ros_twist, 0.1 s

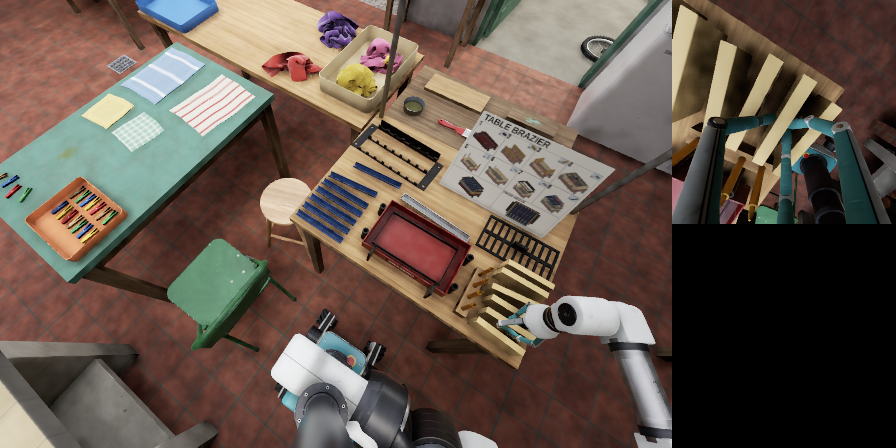R 433 -384 63, 0 0 -100, -100 5 0, 13, tips 0 -19 198, 5 8 196, -6 8 196. Base. Camera 102 21 972, 34 22 -91, 53 -85 -1

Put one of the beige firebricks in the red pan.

twist: {linear: {x: -0.004, y: 0.003, z: 0.216}, angular: {x: 0.00, y: 0.00, z: 0.00}}
gripper: {position: 0.000}
thumb: {thumb_x: 0.000, thumb_y: -0.014, thumb_z: -0.001}
index: {index_x: 0.005, index_y: -0.014, index_z: 0.002}
middle: {middle_x: 0.000, middle_y: 0.000, middle_z: 0.000}
cmd_vel: {linear: {x: 0.000, y: 0.000}, angular: {z: 0.00}}
